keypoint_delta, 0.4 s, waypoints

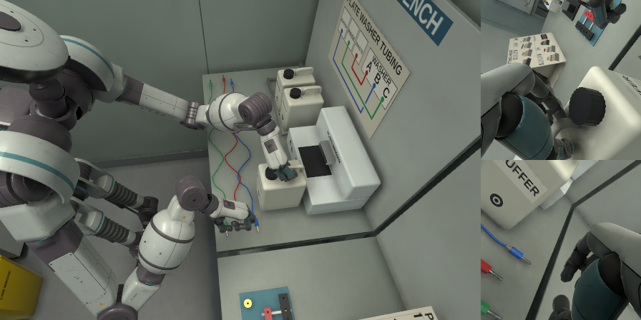R -20 928 338, 7 95 -31, 99 -4 12, 11, tips 24 36 133, 26 80 136, 8 54 93. L 161 831 524, 55 84 5, -14 3 99, 22, tips 21 -38 153, 29 -87 155, 6 -75 155. Base. Camera 1894, -1 83 56, 100 1 0

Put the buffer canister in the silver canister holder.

R501500500505501501496501500t500500500i500500500m500499500 L503506501501500482496502525t500494500i501509499m500502500
